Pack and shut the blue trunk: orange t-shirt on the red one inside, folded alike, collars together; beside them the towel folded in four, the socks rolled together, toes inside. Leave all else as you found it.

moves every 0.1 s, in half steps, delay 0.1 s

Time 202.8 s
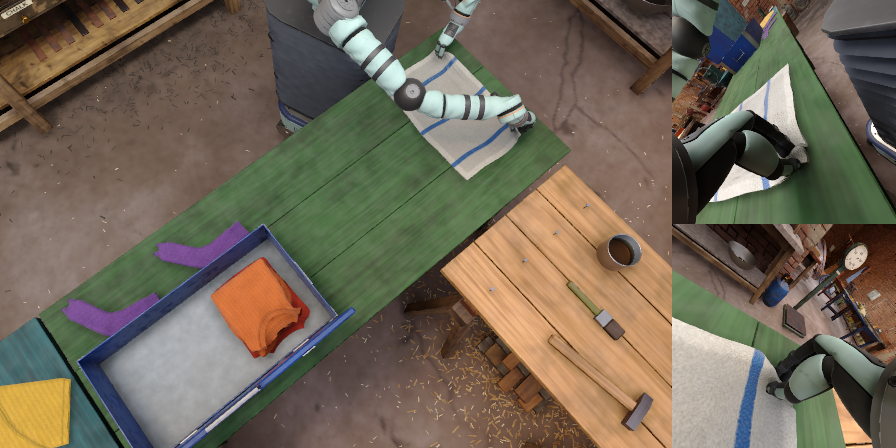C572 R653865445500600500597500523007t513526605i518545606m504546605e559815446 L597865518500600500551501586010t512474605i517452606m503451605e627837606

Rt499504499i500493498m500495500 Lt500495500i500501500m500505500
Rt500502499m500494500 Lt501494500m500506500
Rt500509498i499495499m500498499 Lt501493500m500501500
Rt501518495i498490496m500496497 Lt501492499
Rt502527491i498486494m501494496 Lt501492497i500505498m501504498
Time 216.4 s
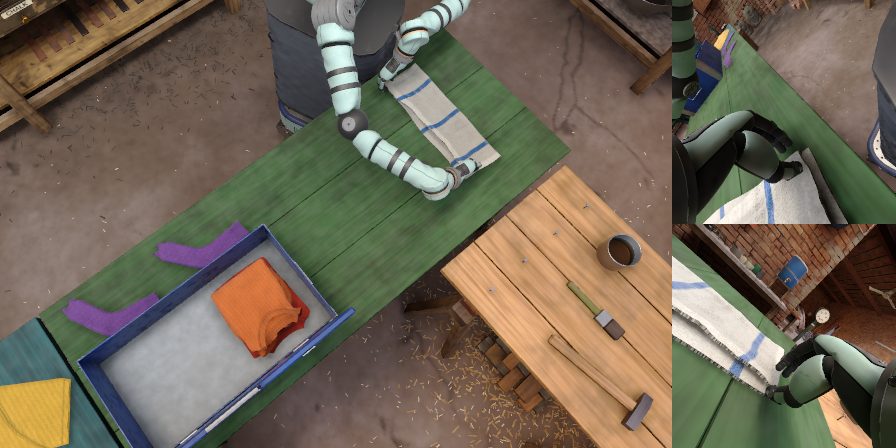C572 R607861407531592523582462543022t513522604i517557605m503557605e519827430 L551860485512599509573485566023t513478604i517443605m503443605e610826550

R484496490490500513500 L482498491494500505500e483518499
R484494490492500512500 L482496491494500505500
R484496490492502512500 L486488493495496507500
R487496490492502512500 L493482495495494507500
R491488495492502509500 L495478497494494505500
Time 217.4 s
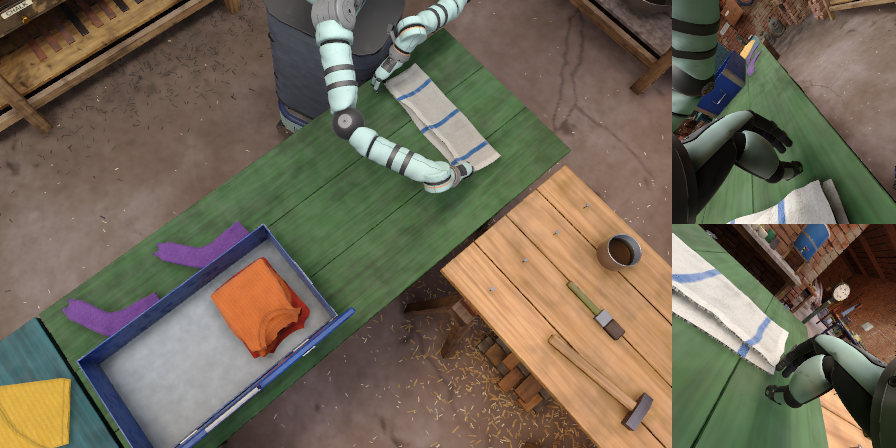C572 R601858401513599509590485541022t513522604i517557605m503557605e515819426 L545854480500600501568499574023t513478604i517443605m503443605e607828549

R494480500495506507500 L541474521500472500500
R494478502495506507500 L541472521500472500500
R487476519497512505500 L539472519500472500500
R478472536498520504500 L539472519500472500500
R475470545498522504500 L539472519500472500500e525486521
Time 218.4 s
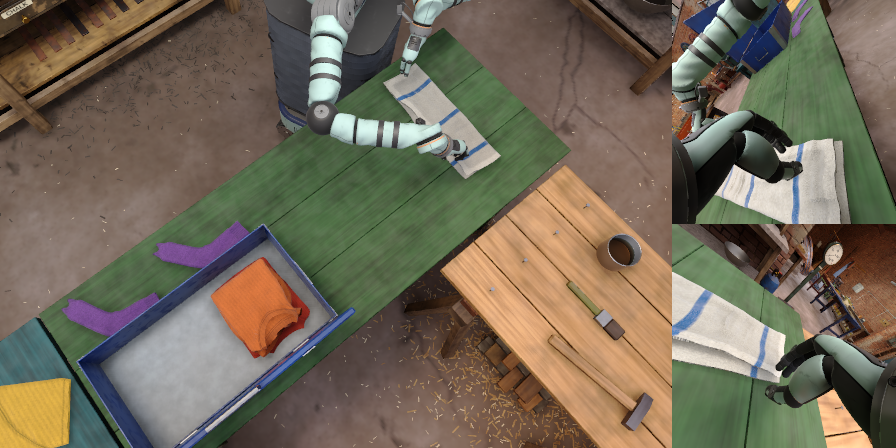C572 R592846414503600501599497513022t513522604i517557605m503557605e497805423 L563843487500600500530500595023t513478604i517443605m503443605e620821559

R486482527500512503500
hold
hold
hold
hold
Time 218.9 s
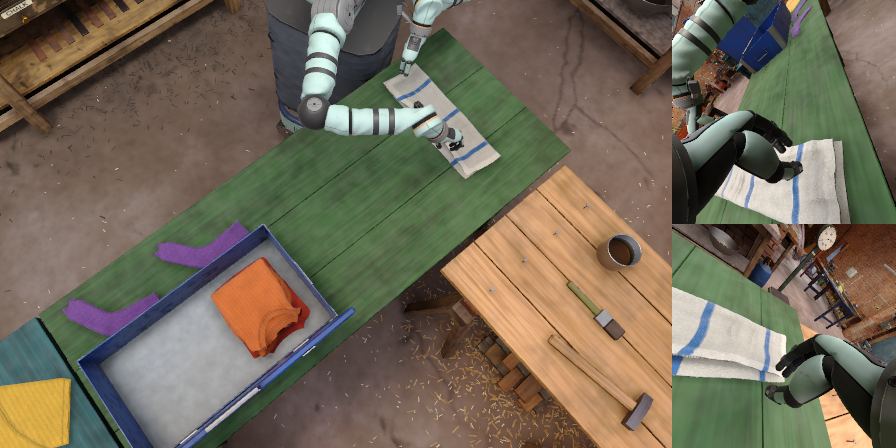C572 R589843419500600500600500504022t513522604i517557605m503557605e493800423 L563843487500600500530500595023t513478604i517443605m503443605e620821558

hold
R498494504
L500498506
R501496504
hold
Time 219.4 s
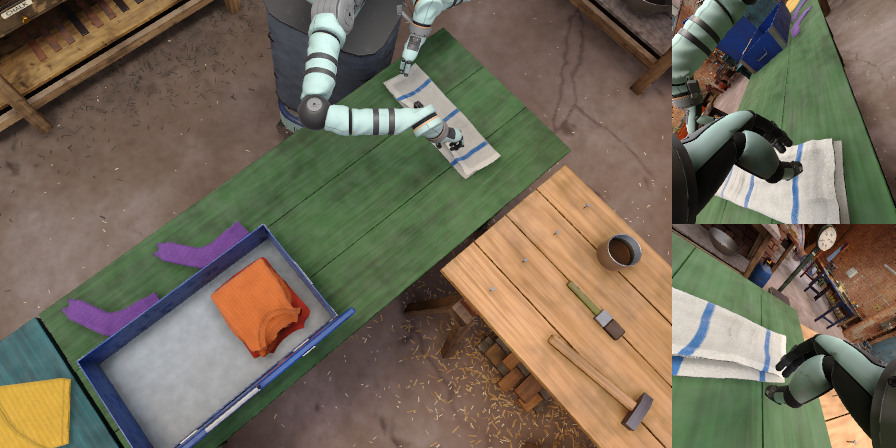C572 R589843419500600500600500504022t513522604i517557605m503557605e493800423 L563843488500600500530500595023t513478604i517443605m503443605e621822559

hold
hold
B498500496
B494501485
B488502470
B481504455
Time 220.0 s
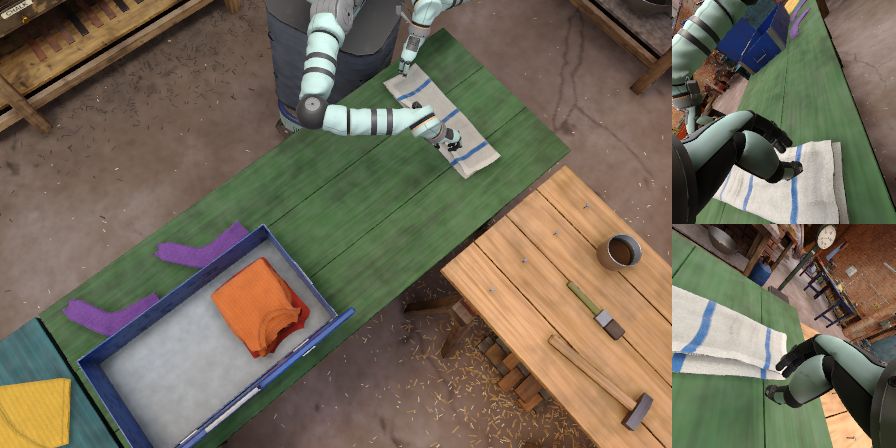C572 R586843418500600500600500502022t513522604i517557605m503557605e489800424 L561843487500600500532500595023t513478604i517443605m503443605e620822557

B476505443
B473505436
B472506433
B472506433
B475505438
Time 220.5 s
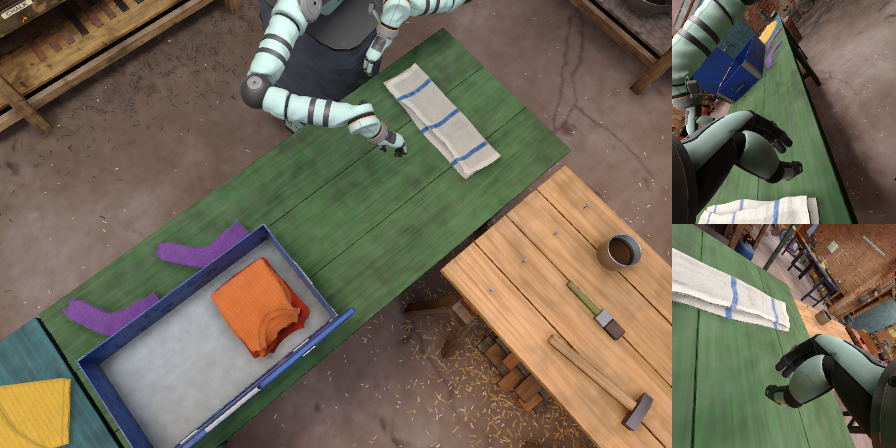C572 R543843415501600500598499480022t513522604i517557605m503557605e450800442 L533843488500600500552500585023t513478604i517443605m503443605e606821543

L501496502 B479504448
B484503460
B490502475
B496501490
hold
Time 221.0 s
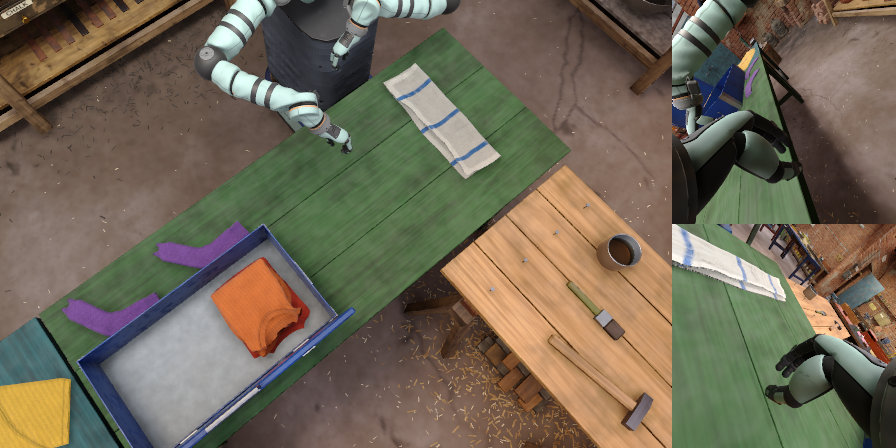C572 R509843420501600500593499463022t513522604i517557605m503557605e423800462 L512843493500600500567500575023t513478604i517443605m503443605e594822534

hold
hold
hold
hold
hold
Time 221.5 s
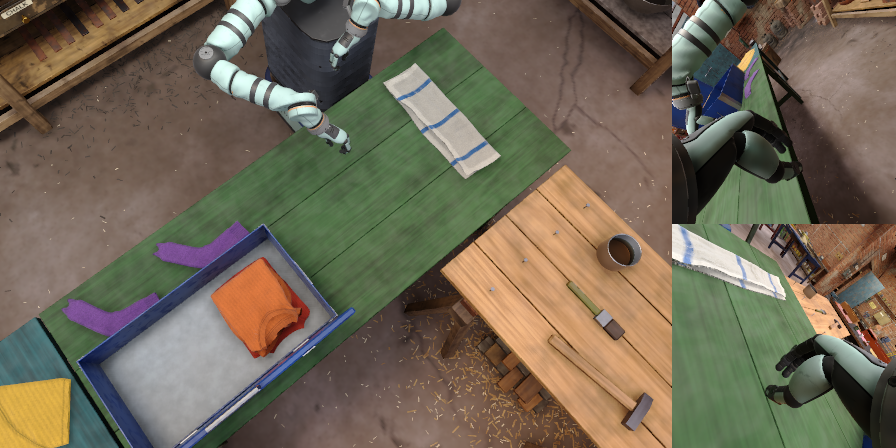C572 R509843419500600500593500463022t513522604i517557605m503557605e422800462 L512843492500600500567500575023t513478604i517443605m503443605e594821534

hold
hold
hold
R510498518t500496500i500504500m500504500 L514498504500494500500t500504500i500496500m500496500
R520500533500502500500t500490500i500510500m500510500 L529500507500488500500t500509500i500491500m500491500
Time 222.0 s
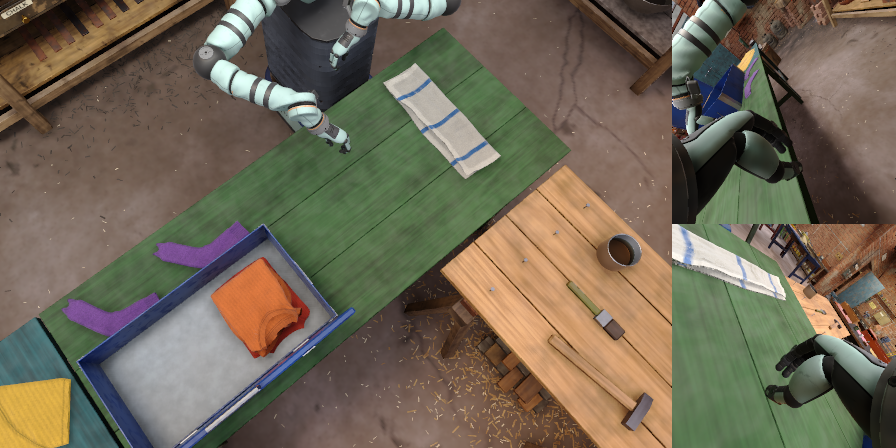C572 R509843419500600500593500463022t513522604i517557605m503557605e422800462 L512843492500600500567500575023t513478604i517443605m503443605e594821534

R528500539t500488500i500512500m500513500 L538502508500486500500t500512500i500488500m500488500
R530500542 L540502508500484500500
R530502545500502500500i500505500m500505500 L542502507500482500500
R533502548 L545502507500480500500
R535502551500502500500 L549502509499478498500
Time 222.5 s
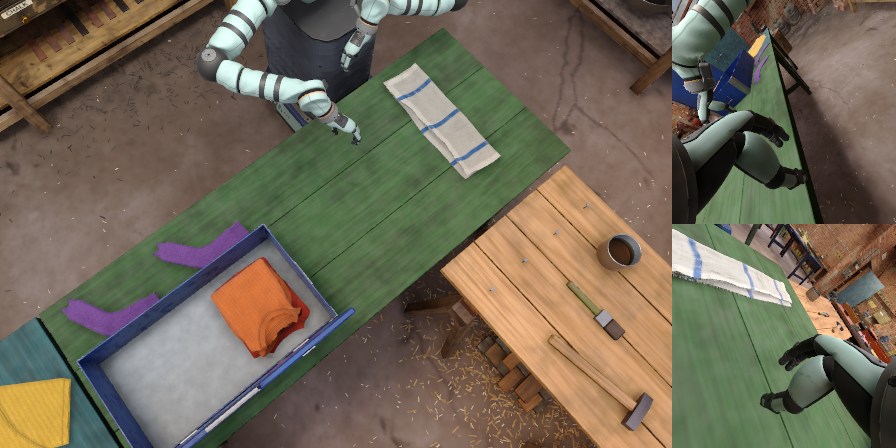C572 R516844430500600500592500461046t513510604i518569605m503569605e424801461 L522844494500600500555500583046t512490604i518431605m503431605e601822539

R538502554500502500500 L552502509499478498500
R540502557500502500500 L553504508500478500500
R542502559500502500500 L556504508500476500500e530508532
R540504560500502500500 L556504508500476500500e528506534
R541504562500502500500 L559504508500476500500e530502535
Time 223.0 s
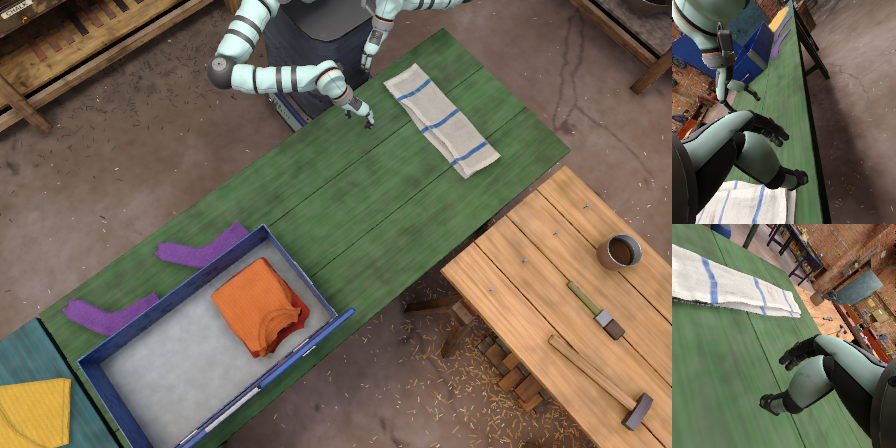C572 R527846444500600500591500459047t513509604i518569605m503570605e431806457 L536846495500600500536500593047t512491604i518431605m503430605e610822547

R543502561500504500500 L559504508502476499500e528500537
R543504561 L557504509502474499500
R543504561500502500500 L556502508499476498500
R540504560 L556504508499476498500
R539502559502502499500 L555504509500476500500
